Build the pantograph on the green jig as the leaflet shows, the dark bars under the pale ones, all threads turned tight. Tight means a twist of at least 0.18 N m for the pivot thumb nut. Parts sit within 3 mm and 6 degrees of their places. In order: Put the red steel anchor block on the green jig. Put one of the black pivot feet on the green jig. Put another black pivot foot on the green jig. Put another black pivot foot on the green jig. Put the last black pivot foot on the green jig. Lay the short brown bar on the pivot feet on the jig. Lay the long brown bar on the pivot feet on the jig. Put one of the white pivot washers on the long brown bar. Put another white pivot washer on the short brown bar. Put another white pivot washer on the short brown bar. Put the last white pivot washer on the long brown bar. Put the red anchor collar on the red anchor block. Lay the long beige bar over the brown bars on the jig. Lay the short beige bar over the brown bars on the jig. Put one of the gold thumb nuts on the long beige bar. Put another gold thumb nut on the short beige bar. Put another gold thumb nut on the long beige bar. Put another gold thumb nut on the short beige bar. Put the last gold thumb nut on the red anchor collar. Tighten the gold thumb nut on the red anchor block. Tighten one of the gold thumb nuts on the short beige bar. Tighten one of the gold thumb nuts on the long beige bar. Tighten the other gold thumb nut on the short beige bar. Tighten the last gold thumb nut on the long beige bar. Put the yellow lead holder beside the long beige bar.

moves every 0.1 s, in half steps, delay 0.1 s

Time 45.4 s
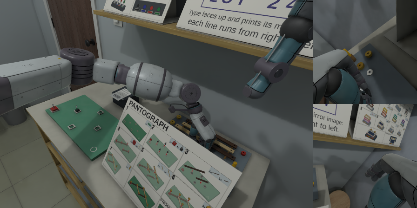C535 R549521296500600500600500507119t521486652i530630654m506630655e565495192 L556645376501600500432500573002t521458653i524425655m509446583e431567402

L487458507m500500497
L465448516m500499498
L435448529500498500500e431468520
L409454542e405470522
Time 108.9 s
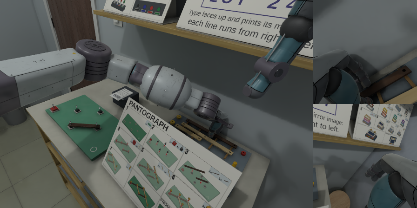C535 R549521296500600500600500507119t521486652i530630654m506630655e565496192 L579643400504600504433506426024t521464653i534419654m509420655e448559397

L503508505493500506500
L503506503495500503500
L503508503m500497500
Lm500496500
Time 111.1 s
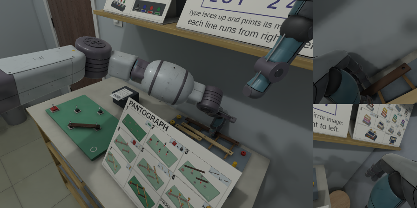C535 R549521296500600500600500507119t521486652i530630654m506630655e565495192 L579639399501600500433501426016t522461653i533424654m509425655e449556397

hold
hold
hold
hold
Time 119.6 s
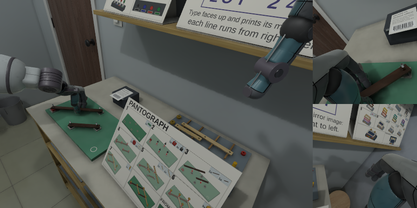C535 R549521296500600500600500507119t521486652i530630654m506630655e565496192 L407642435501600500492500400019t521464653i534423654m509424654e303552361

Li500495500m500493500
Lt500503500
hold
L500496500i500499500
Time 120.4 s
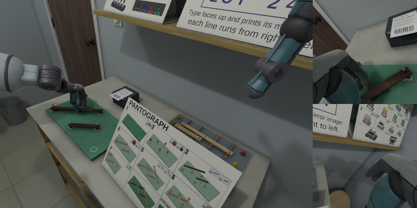C535 R549521296500600500600500507119t521486652i530630654m506630655e565496192 L407639435501600500492500400030t521468653i534417654m509417654e303553360

L502428500e491502488
L500442500
L500470500
hold
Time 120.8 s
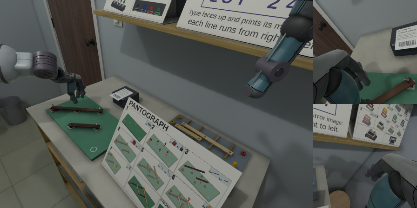C535 R549521296500600500600500507119t521486652i530630654m506630655e565496192 L407624435502600500492500400030t521468653i534417654m509417654e301553358

hold
hold
hold
Lt501501500i500498501m500501500
Lt500510502i498486503m499510493
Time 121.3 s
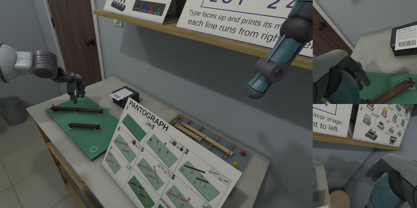C535 R549521296500600500600500507119t521486652i530630654m506630655e565496192 L407625435501600500492500400030t521468653i534417654m509417654e301553358

Lt500526502i497470502m498523473
Lt500536500i493466499m499525455
Lt501534497i494470496m502516456
Lt500521496i492483496m501506472
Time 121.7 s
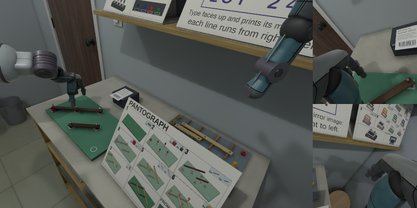C535 R549521296500600500600500507119t521486652i530630654m506630655e565496192 L407625435501600500492500400065t521499655i528382656m508444616e301553358

hold
Lt500503499m500500494
Lm500499495
hold
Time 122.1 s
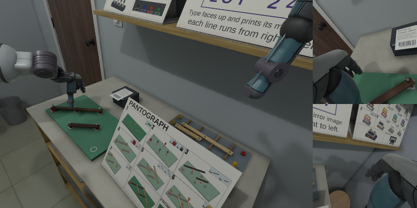C535 R549521296500600500600500507119t521486652i530630654m506630655e565496192 L407625435501600500492500400084t521513652i522371653m508446595e301553358

hold
hold
L518496496500508500500t500491502i500503501
L539490491500520500500t500488502i499506502
L573486485500534500500t499487501i499509502
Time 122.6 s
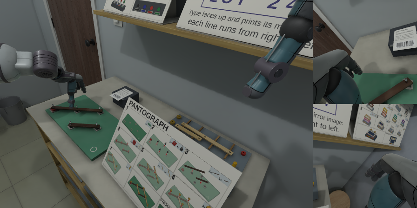C535 R549521296500600500600500507119t521486652i530630654m506630655e565496192 L410624434501600500488500401079t522509653i522372653m508446593e301553358

L598484479500544500500t500489500i500510501e535500543
L617488475500554500500t500491499i500509499e543500554
L626494475500560500500t500491500i500506499e551498560
L630500476502564500500t500492498i500506499e560492564
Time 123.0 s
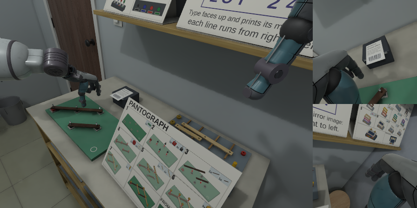C535 R549521296500600499600500507119t521486652i530630654m506630655e565496192 L430621430500600500456500410057t522494653i522387655m508446593e307552367

L628510477500564498500t501490492i500508500e571494568
L628514479500564498500t502489484i500510495e577496568
L628514479500564498500t502490483i501510490e586496569
L628522477500564498500t501493488i502509485
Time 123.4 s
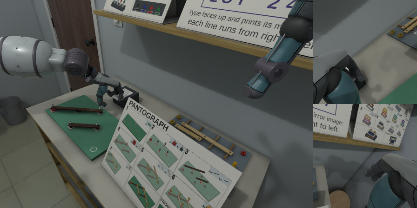C535 R549521296500600499600500507119t521486652i530630654m506630655e565496192 L456623425500600500421500439037t523480641i522399652m508446593e322551381

L628524477499562496500t501493495i503508486
L628526477499560496500t500494498i502508491
L626528477500558498500t500495500i501509497
L626528475500558498500t500501500i500503499
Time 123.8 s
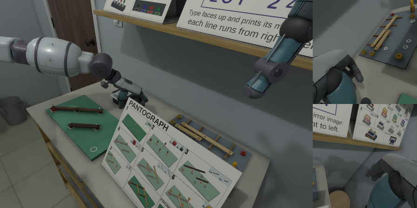C535 R549521296500600499600500507119t521486652i530630654m506630655e565496192 L479627421501600500404501473024t524472633i525409636m508446593e343550395

L625530471500556498500i500503500
L624530467500550498500t500499500i500502500e632508539
L621532464500546498500t500499500i500501500e634512531
L614528461501538498500t500495499i501505498m500500498e622514521
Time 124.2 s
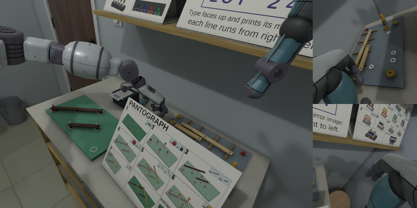C535 R549521296500600499600500507119t521486652i530630654m506630655e565496192 L508634414501600499401501516020t524471633i525415635m508446593e370552405

L601528458500528498500t500498500i500501500m501500500
L575524462500516498500t500498499i500503499
L549514472t500500501i500498501m500500501
L521506485
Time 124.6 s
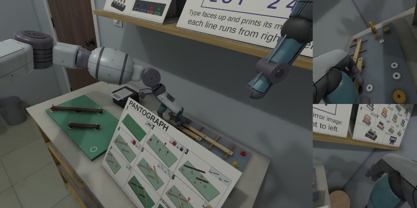C535 R549521296500600499600500507119t521486652i530630654m506630655e565496192 L526639407502600499406502533016t524468633i526417635m509446592e393556408

hold
hold
Lt500500499
L502504500
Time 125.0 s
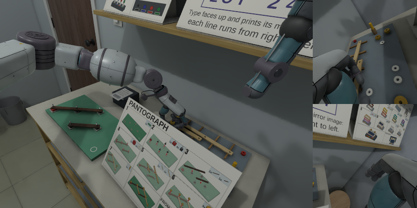C535 R549521296500600500600500507119t521486652i530630654m506630655e565496192 L529639405502600499406503533017t524468634i526415635m509446593e395556408

L510514498
L517524494
L519532494
L516534496e522508499
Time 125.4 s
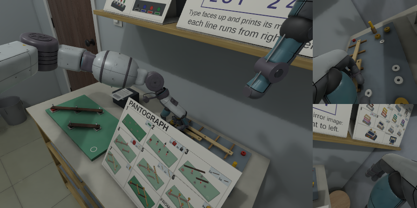C535 R549521296500600500600500507119t521486652i530630654m506630655e565496192 L531643404502600499406502533017t524468633i526415635m509446593e397558408

L508534498
L504530499
L500524498
L500512500
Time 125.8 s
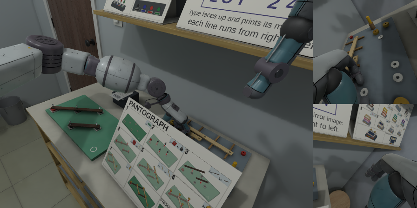C535 R549521296500600499600500507119t521486652i530630654m506630655e565496192 L533650403502600499406502533017t524468633i526415635m509446593e401560408

L500506500
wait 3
Lt500497500i500503500
Lt500495500i500504500
Li500504500
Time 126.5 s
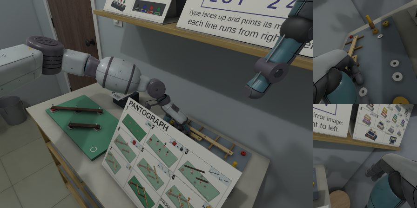C535 R549521296500600500600500507119t521486652i530630654m506630655e565496192 L533650403503600499406503533016t524468633i526416635m509446593e401561408

Li500504501
Li500504501
Lt500499501i501504501
Lt500498500i501505500
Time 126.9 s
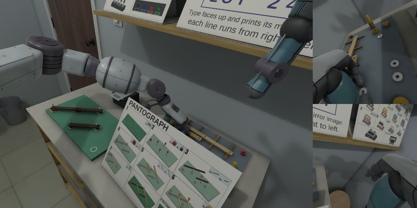C535 R549521296500600500600500507119t521486652i530630654m506630655e565496192 L533650403503600499406503533009t524463633i526422635m509446593e401561408

Lt500497500i501505500
Lt500496500i500505500
Li500504500
Lt500500499i500501500
